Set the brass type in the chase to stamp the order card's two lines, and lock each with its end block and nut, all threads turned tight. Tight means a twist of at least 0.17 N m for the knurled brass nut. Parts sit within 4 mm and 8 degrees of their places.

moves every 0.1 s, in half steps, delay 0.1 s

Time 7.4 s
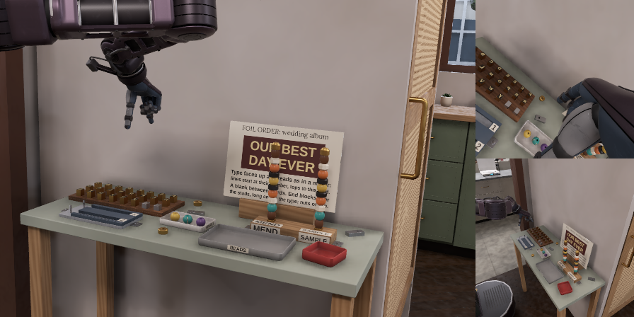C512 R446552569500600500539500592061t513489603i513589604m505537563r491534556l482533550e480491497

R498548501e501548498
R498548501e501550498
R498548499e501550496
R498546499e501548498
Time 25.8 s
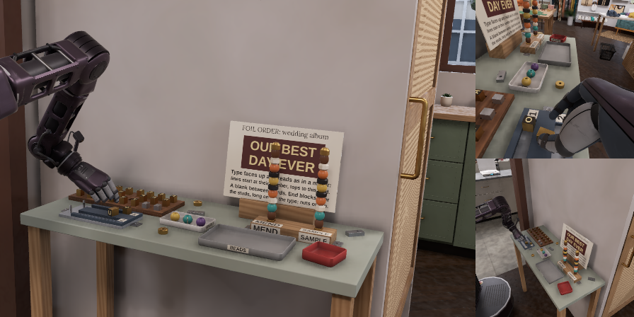C512 R427600578533582547582500442012t513522605i513557606m506536563r492534555l482533550e421514543

R502512501
R504526501
R504532501500498500500
R500528500
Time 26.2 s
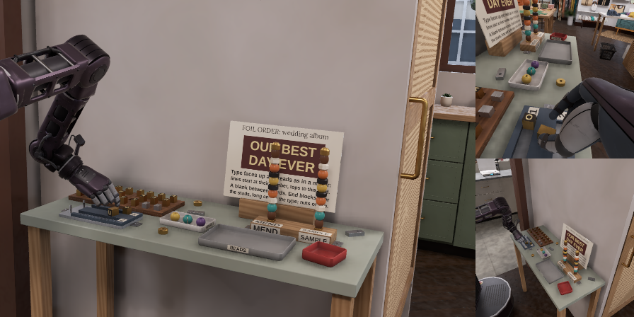C512 R427603578533582547582500442012t513522605i513557606m506536563r492534555l482533550e421516543

R498524499e506522502
R498522499e506524502
hold
hold
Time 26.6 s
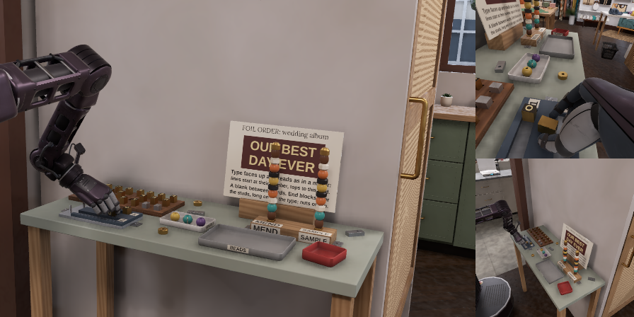C512 R427608578533582547582500443012t513522605i513557606m506536563r492534555l482533550e421521544

hold
Rt500506500i500494500
R498500499
Ri500494500
Rt500503499i500496499
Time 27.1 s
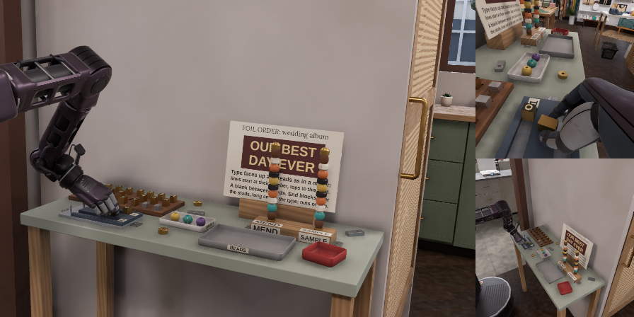C512 R427608578533582547582500443006t513526605i513552606m506536563r492534555l482533550e422521544

Rt500508498i501490497m500500498r500500499l500500499
Rt501514495i502485494m500500497r500500497l500500498
R498498499t502517494i503484493
R498490499t502516494i503485494m500500497l501500498
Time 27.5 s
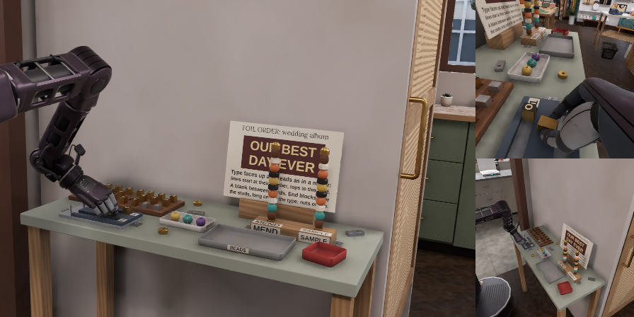C512 R427608578533582547582500443003t512528604i513549605m506536560r492534553l482533549e421522544

R501480498498498501500m500500497r500500498l501501498
R513476491482488512500t502517494i502484494r500500498e539474474
R527478485465476521500t502516494m500500497r500500498l500500498e574482452
R544482477446464528500e586482439
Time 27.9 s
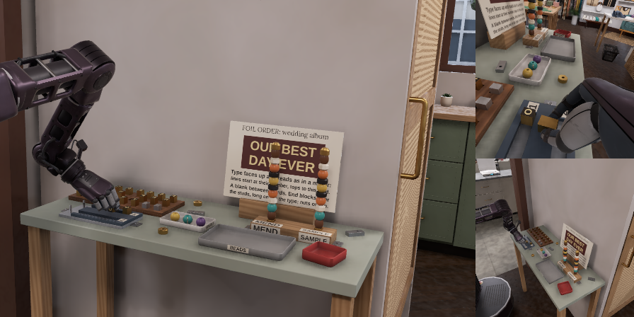C512 R429605577527587542585500447002t512529604i513550605m506536557r492534551l483534546e424519542

R554488472436456530500t502514495i503486494m500500497r500500498l500500498
R556492472430452526500t502512496i502487495r500500498
R552498471426450521500t502511497i502489496l500501498
R549502472423450514500m500501499r500501498
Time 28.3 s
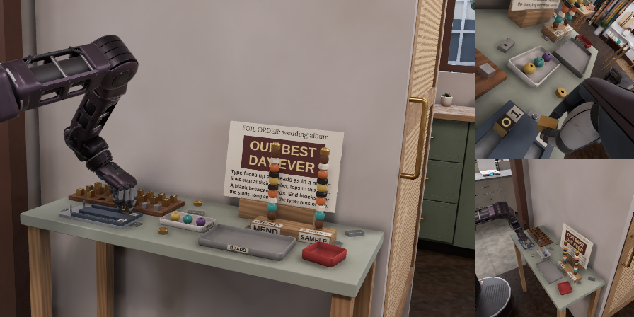C512 R438604571502600506597499474002t512528604i513550605m506536554r492534549l482534544e437515532

R547506474423452509500m500501499
R536510481431456503500l500501499e475524528
R525516486442464498500e463520535
R510526493465476498500t501510497i501490497r499501500e468526532
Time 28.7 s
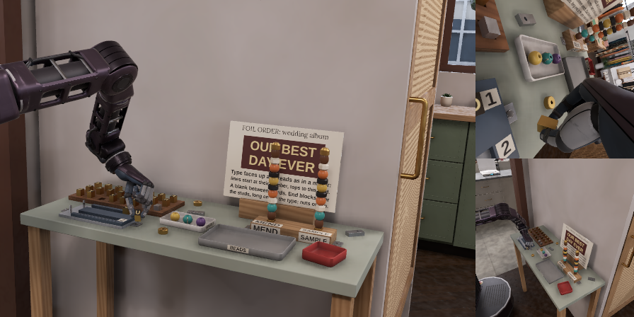C512 R447605565502591458600500505003t513528604i513550605m506537553r492535547l482535543e437518533

R501534496486490498500e487532517
R499526498t501509497i501491497
Rt501508497i501492497
Rt501507498i501493498
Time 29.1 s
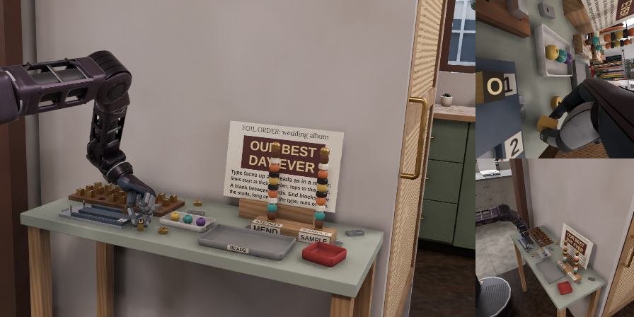C512 R448610564506586449599500512003t513528604i513550605m506537553r491536547l482535543e433523537

Rt501506498i501494498l500500501
Rt501511497i502490497
Rt501505499i501495499
Rt499500500i500499500l500500499
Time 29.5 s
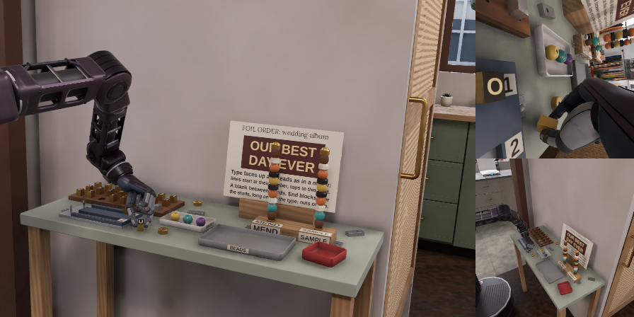C512 R448610564506586449599500512003t513528604i513550605m506537553r491536547l481535543e433523537

Rt500497500i499502500
Rt500495500i499504500
Rt500493500i499508499m500500502r500500501l501499502
Rt500495500m500499504r500499504
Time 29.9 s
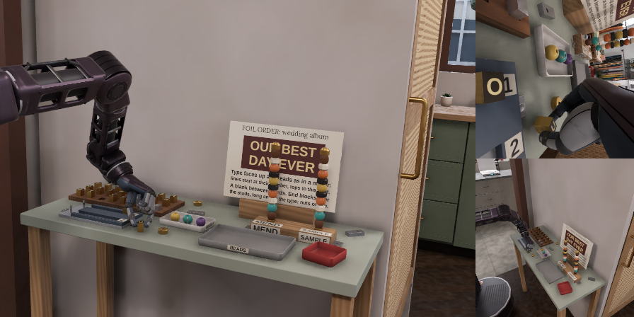C512 R448610564506586449599500512009t513524604i513553606m506537553r491536547l481535542e433523537

R498500499i500504500r500499503l501498505
Rm499500506r500499505l500499503
R498482499m499500505
R498450499m500500502r500499504l500500501e495458496
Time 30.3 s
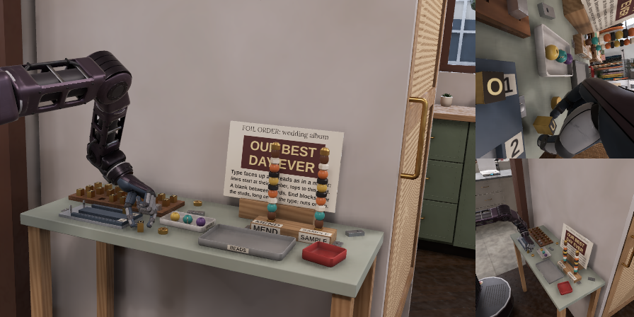C512 R448610564506586449599500512015t513520604i513559606m505536559r491534552l482533547e433523537

R496438499504488501500m500500502l500500501e502440484
R494458498510466503500e514442473
R495482496517444507500l501500501e535456456
R497492497522426510500l501500501e560472434
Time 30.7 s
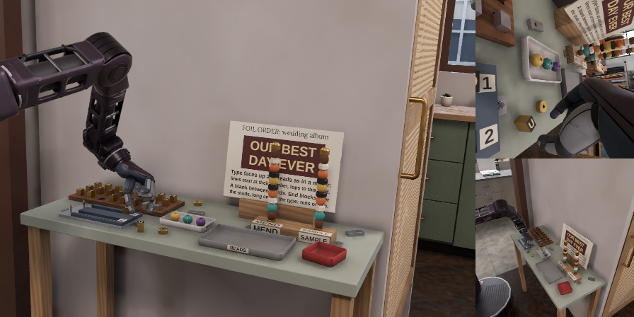C512 R448602564512588454597500526015t513520604i513559606m505536562r491534555l481533548e434514534

R496496499525418513500l501500501e584494409
R496502499526416518500l500500501e590514395
R497508497523416523500l500500501e597540371
R497510497518414526500e590562357
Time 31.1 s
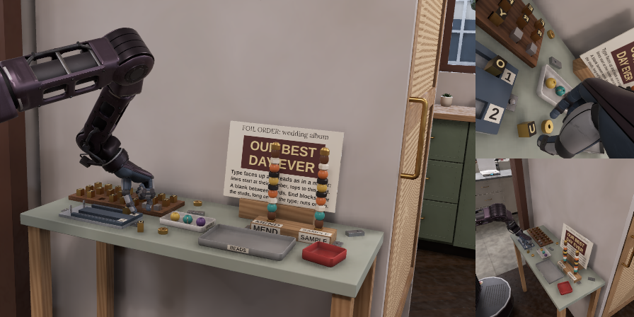C512 R448601564522595479569500572015t513520604i513559606m505536562r491534555l482533549e448511519

R501510498515414527500e575570353
R503510497511414528500e548560376
R503510497507422527500e527538412
R502508499506432524500e511510455
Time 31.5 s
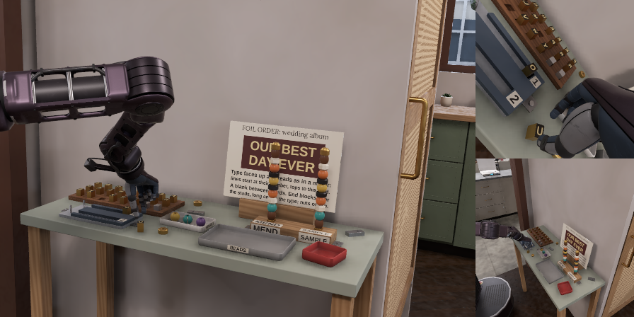C512 R448604564510599496518502598015t513520604i513559606m505536562r491534555l482533549e462523493

R503504503505450520500e501488490
R503500505504472509500
R501498502
hold
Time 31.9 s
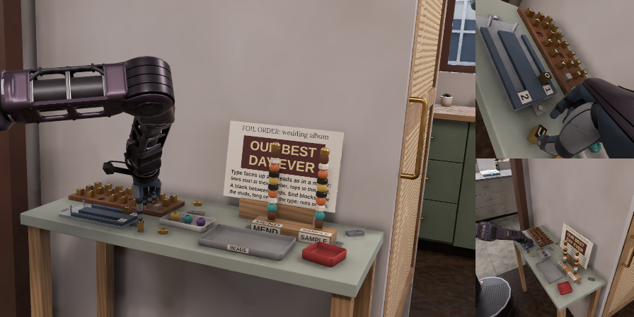C512 R448604565500600500488500599015t513520604i513559606m505536562r491534555l482533549e463523488

hold
R497504495500502500500
R498510491
R498518491
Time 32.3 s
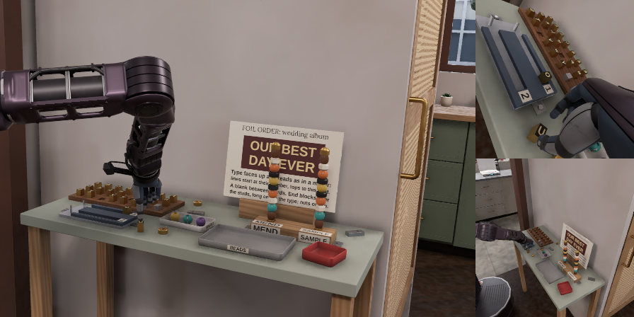C512 R448605564500600500489500599015t513520604i513559606m505536562r491534555l482533549e463523488

R497522495
R496524501
R498520501
R498514501
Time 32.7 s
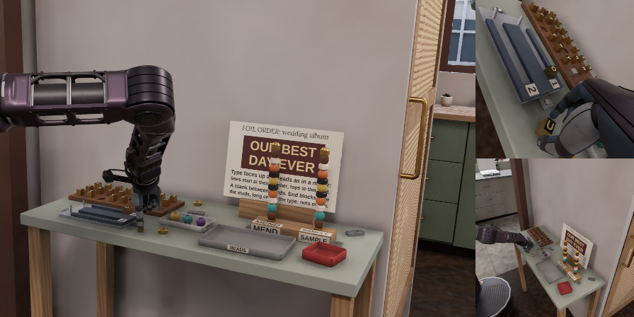C512 R448609563500600500489500599015t513520604i513559606m505536562r491534555l482533549e464526487

hold
hold
hold
Rt500505500i500494500
hold
